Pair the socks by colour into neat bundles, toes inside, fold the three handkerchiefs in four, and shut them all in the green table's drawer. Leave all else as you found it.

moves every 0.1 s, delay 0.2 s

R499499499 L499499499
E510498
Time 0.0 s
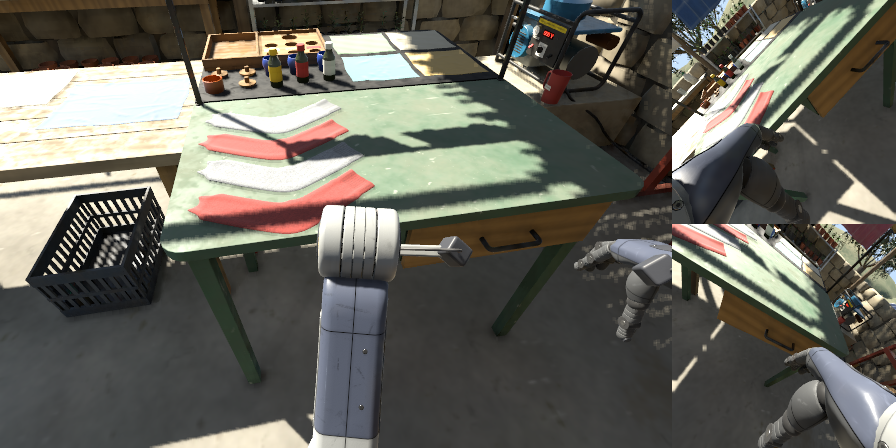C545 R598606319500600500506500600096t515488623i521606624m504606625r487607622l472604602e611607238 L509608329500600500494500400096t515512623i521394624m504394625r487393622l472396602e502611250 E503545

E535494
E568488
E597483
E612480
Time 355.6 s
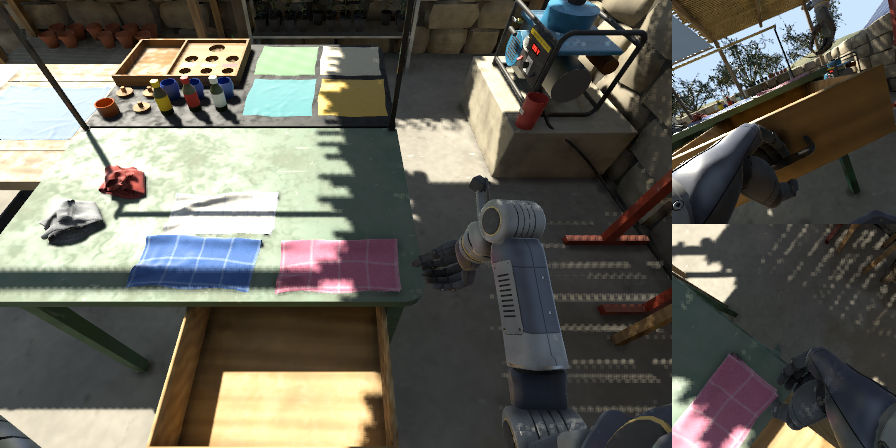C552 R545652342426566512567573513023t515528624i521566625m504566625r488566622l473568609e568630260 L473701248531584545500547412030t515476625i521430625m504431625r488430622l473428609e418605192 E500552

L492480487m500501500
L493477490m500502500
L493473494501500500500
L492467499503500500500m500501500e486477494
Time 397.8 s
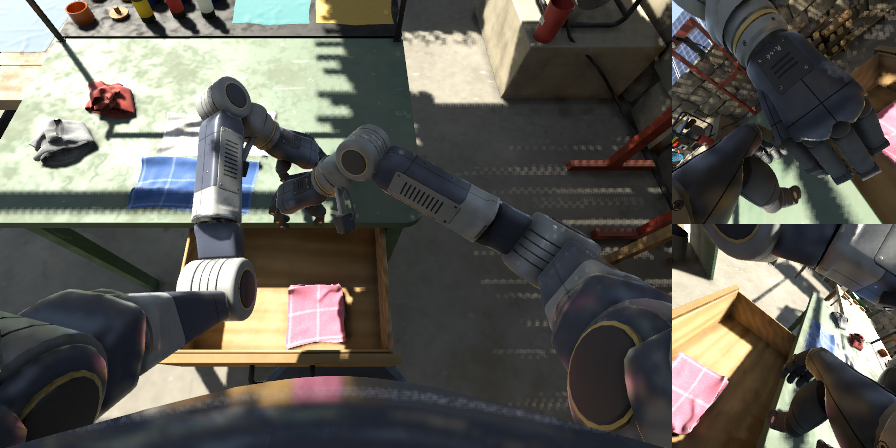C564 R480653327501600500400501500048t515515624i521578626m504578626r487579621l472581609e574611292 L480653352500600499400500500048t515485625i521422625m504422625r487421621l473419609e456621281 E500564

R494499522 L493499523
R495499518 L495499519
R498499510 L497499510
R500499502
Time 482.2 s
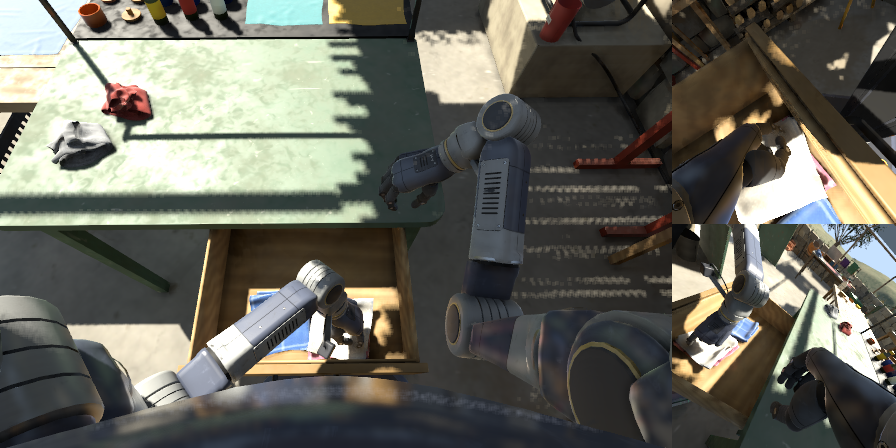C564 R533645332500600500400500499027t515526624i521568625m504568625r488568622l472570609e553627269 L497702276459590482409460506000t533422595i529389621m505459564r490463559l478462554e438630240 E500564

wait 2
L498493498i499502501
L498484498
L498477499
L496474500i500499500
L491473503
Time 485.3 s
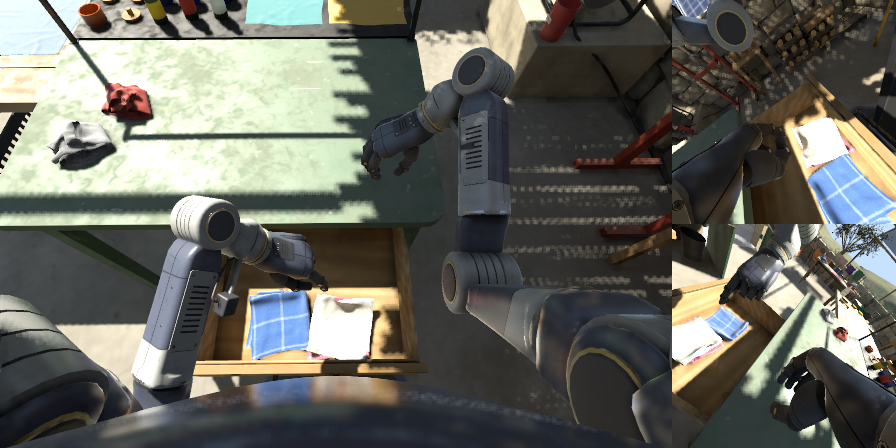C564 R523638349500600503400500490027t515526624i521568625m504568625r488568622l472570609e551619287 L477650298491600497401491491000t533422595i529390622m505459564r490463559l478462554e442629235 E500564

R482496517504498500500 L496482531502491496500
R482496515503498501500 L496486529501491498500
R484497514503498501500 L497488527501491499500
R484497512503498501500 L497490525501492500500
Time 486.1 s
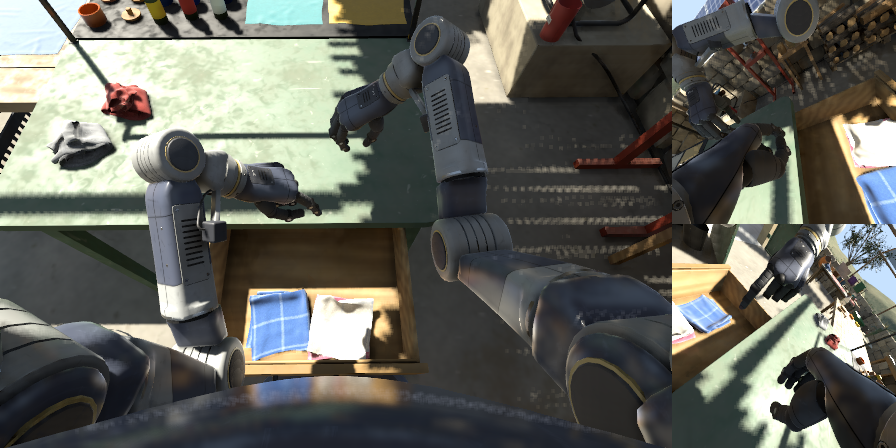C564 R508635363499599512401501483027t515526624i521568625m504568625r488568622l472570609e546611297 L474637324501600500406501465000t533422595i529390622m505459564r490463559l478462554e455629257 E500564

R491499505 L499498513500495501500
R494500502 L499499507
hold
hold
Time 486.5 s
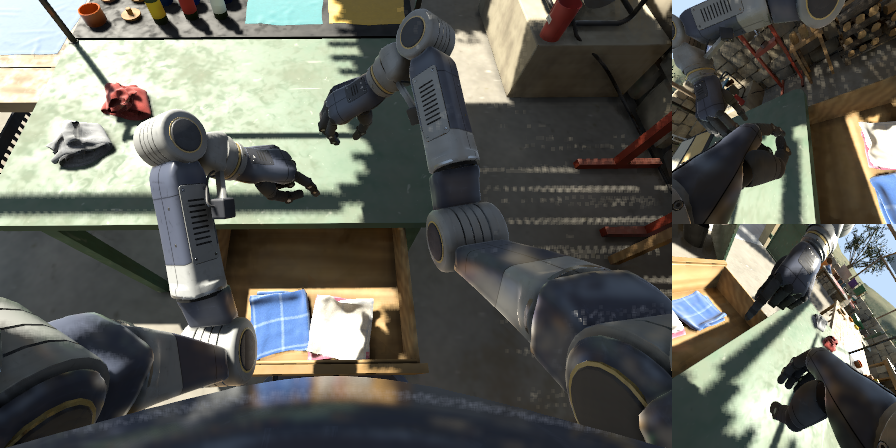C564 R503635366498599513402500482027t515526624i521568625m504568625r488568622l472570609e545610298 L473636331500600500410500457000t533422595i529390622m505459564r490463559l478462554e457628261 E500564

hold
R501499499
Lt501508510i499497498m500500505r500500501
Lt499537528i497490494m500493527r499500515l501503505
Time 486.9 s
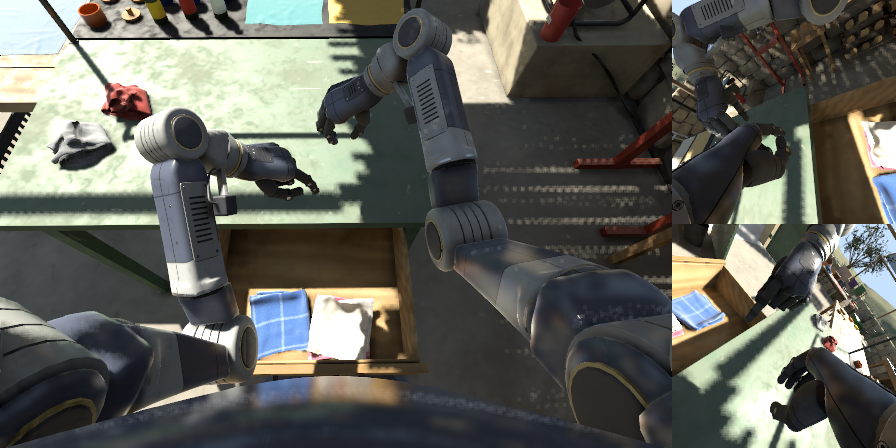C564 R503635366497599514402500482027t515526624i521568625m504568625r488568622l472570609e545610298 L473636331500600500410500457000t533422595i529390622m505459564r490463559l478462554e457628261 E500564

Lt491580529i494487491m499462548r497480546l500498530
Lt485599505i493487490m499427542r494434553l495464551
Lt485577489i495489491m499418517r497408528l490420532
Lt494544481i498493494l490416500
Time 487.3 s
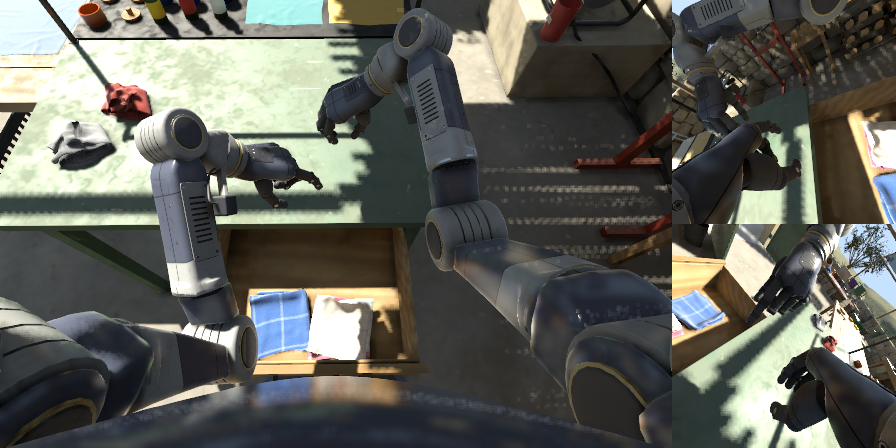C564 R503635366497599514402500482027t515526624i521568625m504568625r488568622l472570609e545610298 L473636331500600500410500457048t529473626i524379615m505442604r489458591l480465572e457628261 E500564

Lt499517488r502464488l497445478
Lt501506495m500493496r502489494l500481484
Lt497502497l501494494
hold
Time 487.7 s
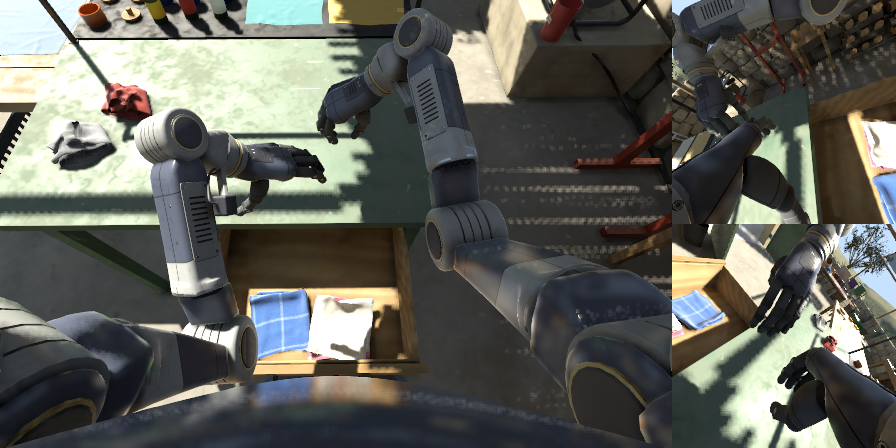C564 R503635366497599514402500482027t515526624i521568625m504568625r488568622l472570609e545610298 L473636331500600500410500457096t519536608i521371607m504371609r487371605l469377585e457628261 E500564

Lt496500498
hold
Rt500493502i500510501m500504501r500501500 Lt499500500
Rt498473501i500531498m499520501r499512501l500504500
Rt498456494i500549489m499539496r499532498l499517499
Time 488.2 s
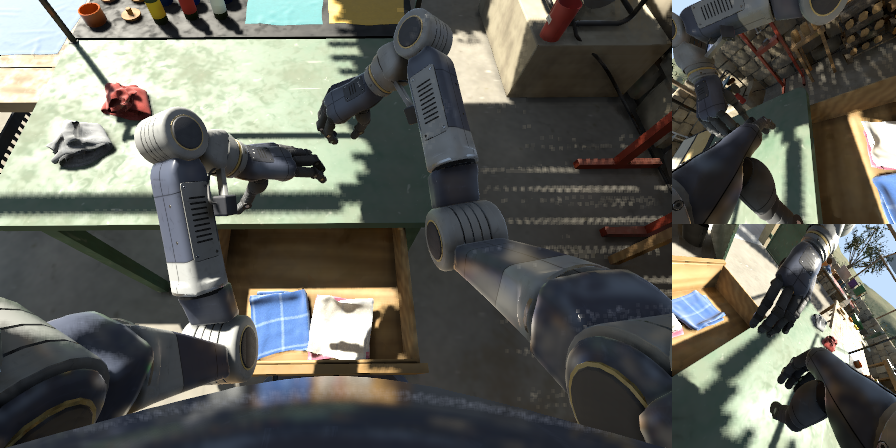C564 R503635366497599514402500482027t515526624i521568625m504568625r488568622l472570609e545610298 L473636331500600500410500457096t515536606i521371607m504370608r488369605l470376585e457628261 E500564

Rt500448482i500545485m500551486r500549490l496539489
Rt501462482i500533483m500543483r501546485l496544480
Rl499533480
Rt501492493m500511493l502516487
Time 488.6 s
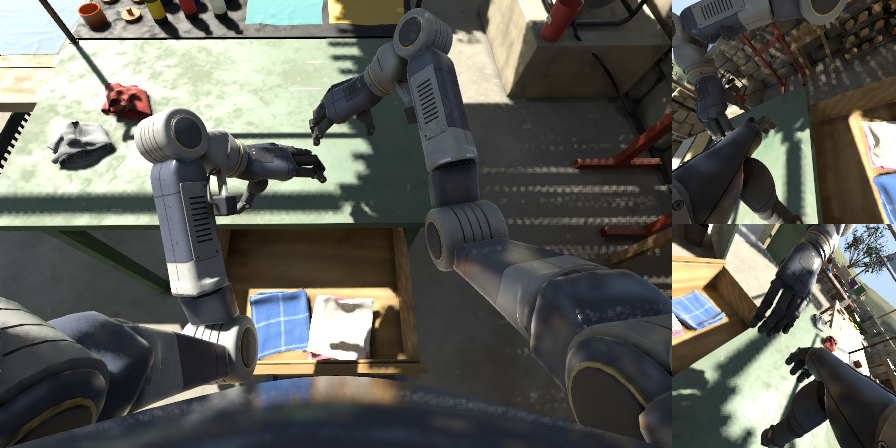C564 R503635366497599514402500482096t514477617i521618615m504613618r487607618l469598605e545610298 L473636331500600500410500457096t515536606i521371607m504370608r488369605l470376585e457628261 E500564

Rr500508494l501508491
Rt500499498r500505496
B501504500
B504510500
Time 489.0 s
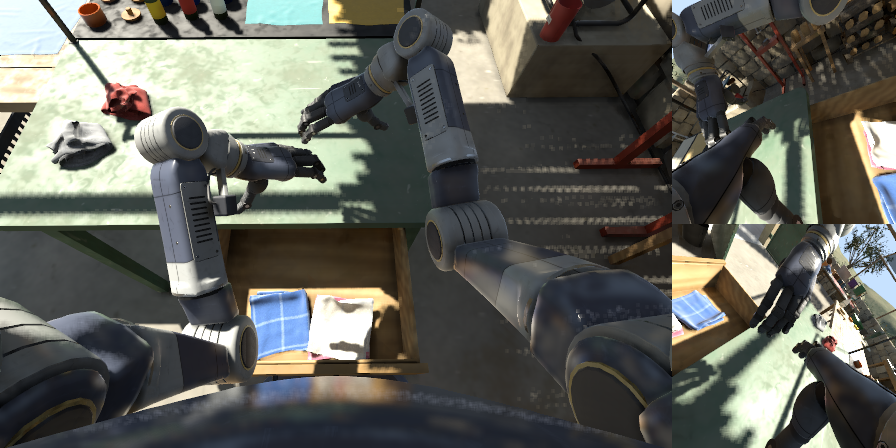C564 R503635366497599514402500482096t515464607i521629607m504631608r488629606l470622587e545610298 L473636331500600500410500457096t515536606i521371607m504370608r488369605l470376585e457628261 E500564

B507517500
L497500501 B509524500
B511531500
B514537501
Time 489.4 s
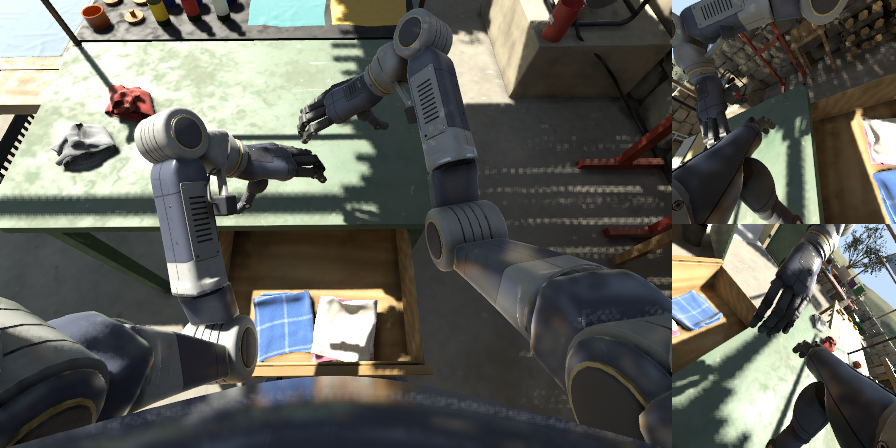C564 R503635366497599514402500482096t515464606i521629607m504631608r488631604l470623586e542610299 L473636331500600500410500457096t515536606i521371607m504370608r488369605l470376585e454628262 E500564

B516542501
B518547500
B519552500
L499500499 B521556501
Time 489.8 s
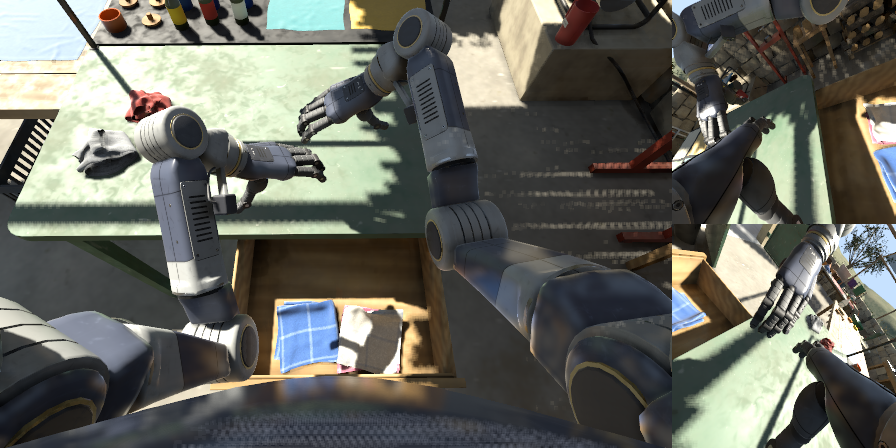C564 R503635366497599514402500482096t515464606i521629607m504631608r488631604l470623586e541610300 L473636331500600500410500457096t515536606i521371607m504370608r488369605l470376585e454628263 E500564

B522559501
B524562500
B524564500
B524565501
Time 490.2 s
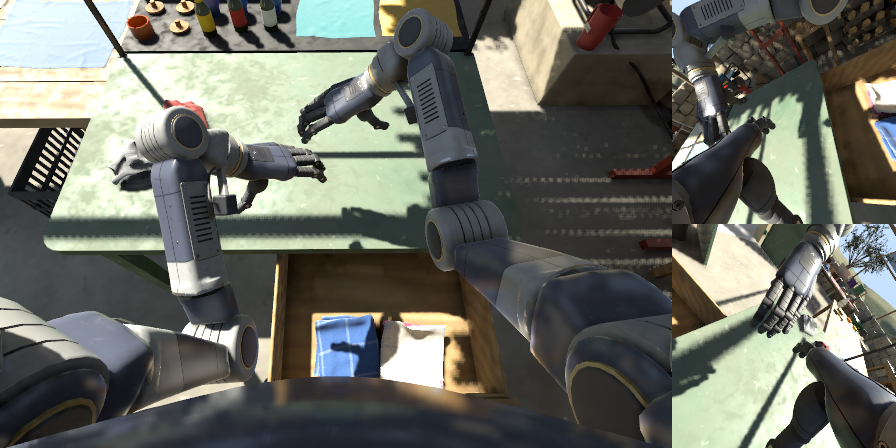C564 R503635366497599514402500482096t515464606i521629607m504631608r488631604l470623586e541610300 L473636331500600500410500457096t515536606i521371607m504370608r488369605l470376585e453628263 E500564

B525565501
B525565500
B524564500
B523562501
